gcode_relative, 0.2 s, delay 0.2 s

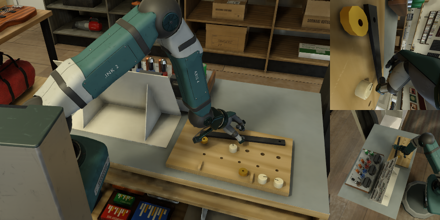R 439 -477 37, -6 -75 -66, 100 -8 -1, 20, tips 17 23 106, 17 72 108, 6 44 74. Base. Camera -436 -345 767, 80 13 -59, 14 -99 -3

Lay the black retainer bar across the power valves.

G91 G1 X-0.3 Y0.3 Z-3.3 A0.0 B0.0 C0.0 S20.5
